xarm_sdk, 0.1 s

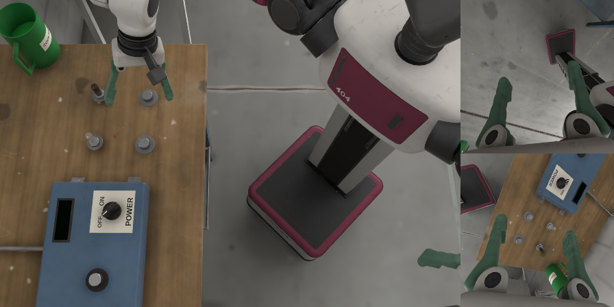R 385 -333 266, 36 16 -92, 81 -53 23, 100. L 271 287 367, 0 0 -100, 0 -100 0, 100. Camera 516 66 1050, -21 -23 -95, -71 70 -1
right.set_servo_cartesian([385.4, -333.5, 265.5, 166.0, -18.9, 61.5])
right.set_gripper_position(850)
left.set_servo_cartesian([270.8, 287.1, 367.4, 179.9, 0.0, 0.0])
left.set_gripper_position(850)

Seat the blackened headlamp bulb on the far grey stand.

right.set_servo_cartesian([409.5, -377.8, 225.6, 169.2, -23.5, 35.3])
left.set_servo_cartesian([270.6, 287.0, 367.5, 180.0, 0.0, 0.0])
